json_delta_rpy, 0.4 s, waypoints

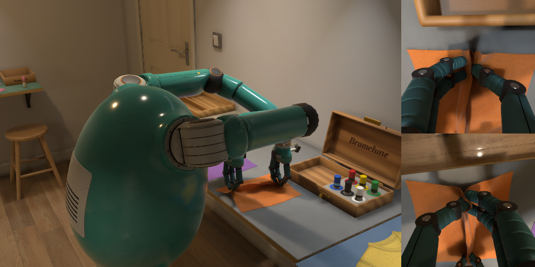R 342 80 46, 0 3 -100, 5 100 3, 0, tips 0 -7 145, 12 4 146, -12 3 148. L 538 62 18, 1 5 -100, -6 -100 -5, 5, tips 0 13 146, 12 -10 147, -12 -9 147. Base. Camera -420 -1042 796, 46 81 -37, 86 -50 -2

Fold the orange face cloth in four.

{"right": {"position": {"x": 0.1, "y": -0.1, "z": -0.2}, "thumb": {"thumb_x": 0.0, "thumb_y": 24.2, "thumb_z": -15.4}, "index": {"index_x": 0.0, "index_y": -19.5, "index_z": -10.1}, "middle": {"middle_x": 0.0, "middle_y": -22.4, "middle_z": -13.0}}, "left": {"position": {"x": 0.0, "y": -0.9, "z": -1.0}, "rotation": {"roll": 0.3, "pitch": 0.0, "yaw": 0.0}, "grip": 0.00, "thumb": {"thumb_x": 0.0, "thumb_y": -6.2, "thumb_z": -0.2}, "index": {"index_x": 0.0, "index_y": 7.5, "index_z": 0.1}, "middle": {"middle_x": 0.0, "middle_y": 8.8, "middle_z": -0.7}}, "base": {"forward": 0.1, "left": 0.1, "turn_left": 0.0}}
